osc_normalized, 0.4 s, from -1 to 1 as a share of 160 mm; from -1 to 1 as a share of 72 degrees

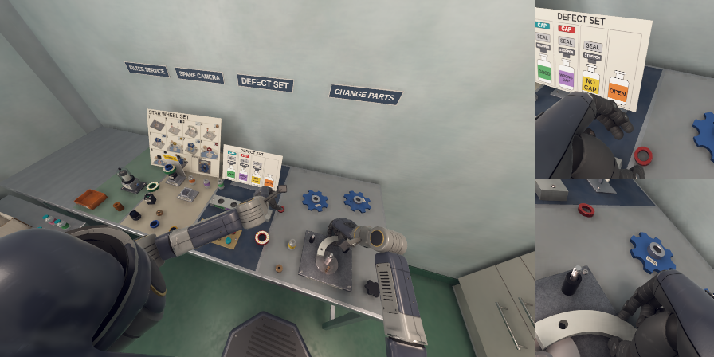R 477 -120 907, -6 10 -99, 84 54 0, 9, tips 15 29 124, 17 62 125, 6 43 72, -10 40 64, -21 39 58. L 515 124 994, 36 -43 -83, -77 -64 0, 39, tips 15 -20 124, 24 -74 125, 6 -74 125, -10 -40 66, -21 -39 60. Base. Camera 109 25 1575, 65 21 -73, 31 -95 0

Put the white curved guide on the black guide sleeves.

[-0.001, -0.004, 0.219, 0.003, -0.044, 0.000, 1.00, 0.003, 0.022, -0.011, 0.004, -0.018, -0.011, 0.001, 0.001, -0.017, 0.000, 0.000, -0.020, 0.003, 0.006, -0.015, 0.000, 0.000, 0.000, 0.000, 0.000, 0.000, 0.18, 0.000, 0.000, 0.000, 0.000, 0.000, 0.000, 0.000, 0.000, 0.000, 0.000, 0.000, 0.000, 0.000, 0.000, 0.000, 0.000, 0.000, 0.000]
